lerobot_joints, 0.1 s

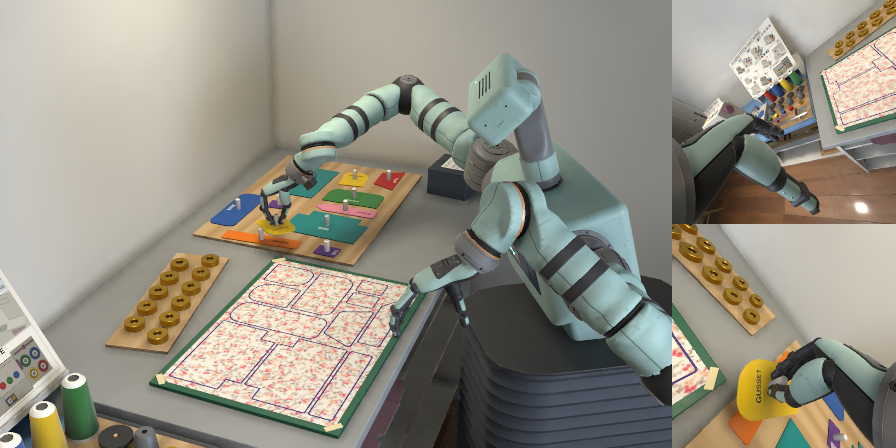R joints 110 93 -94 113 -135 73 -127, 587 -355 80, 0 0 -100, 94 -33 0, 5, tips 13 28 104, 20 46 105, 6 47 105. L joints 0 96 63 122 135 -115 76, 418 373 256, 0 0 -100, -100 0 0, 81, tips 13 10 103, 18 -89 104, 3 -90 105. Torso joints 106. Base. Camera 683 1300 885, -13 -89 -44, -99 14 0
{"right_j1.pos": 110.4, "right_j2.pos": 93.5, "right_j3.pos": -94.4, "right_j4.pos": 113.2, "right_j5.pos": -134.9, "right_j6.pos": 72.7, "right_j7.pos": -126.7, "right_grip.pos": 7, "right_thumb_x.pos": 13.2, "right_thumb_y.pos": 28.5, "right_thumb_z.pos": 104.3, "right_index_x.pos": 20.1, "right_index_y.pos": 46.1, "right_index_z.pos": 105.3, "right_middle_x.pos": 5.7, "right_middle_y.pos": 46.7, "right_middle_z.pos": 105.1, "left_j1.pos": -0.1, "left_j2.pos": 96.3, "left_j3.pos": 62.9, "left_j4.pos": 122.0, "left_j5.pos": 134.7, "left_j6.pos": -115.1, "left_j7.pos": 75.9, "left_grip.pos": 100, "left_thumb_x.pos": 12.7, "left_thumb_y.pos": 10.4, "left_thumb_z.pos": 103.3, "left_index_x.pos": 17.8, "left_index_y.pos": -89.1, "left_index_z.pos": 104.3, "left_middle_x.pos": 3.4, "left_middle_y.pos": -89.5, "left_middle_z.pos": 105.2, "t1.pos": 105.9, "forward.pos": 0.0, "left.pos": 0.0, "turn_left.pos": 0.0}

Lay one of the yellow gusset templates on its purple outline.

{"right_j1.pos": 113.0, "right_j2.pos": 91.9, "right_j3.pos": -96.1, "right_j4.pos": 117.0, "right_j5.pos": -129.5, "right_j6.pos": 64.0, "right_j7.pos": -133.4, "right_grip.pos": 0, "right_thumb_x.pos": 13.2, "right_thumb_y.pos": 32.8, "right_thumb_z.pos": 103.2, "right_index_x.pos": 20.1, "right_index_y.pos": 44.3, "right_index_z.pos": 104.7, "right_middle_x.pos": 5.5, "right_middle_y.pos": 44.0, "right_middle_z.pos": 104.0, "left_j1.pos": 0.0, "left_j2.pos": 96.3, "left_j3.pos": 63.0, "left_j4.pos": 121.9, "left_j5.pos": 134.9, "left_j6.pos": -115.2, "left_j7.pos": 76.0, "left_grip.pos": 100, "left_thumb_x.pos": 12.7, "left_thumb_y.pos": 10.4, "left_thumb_z.pos": 103.3, "left_index_x.pos": 17.8, "left_index_y.pos": -89.1, "left_index_z.pos": 104.3, "left_middle_x.pos": 3.4, "left_middle_y.pos": -89.5, "left_middle_z.pos": 105.2, "t1.pos": 105.4, "forward.pos": 0.1, "left.pos": 0.1, "turn_left.pos": 0.0}
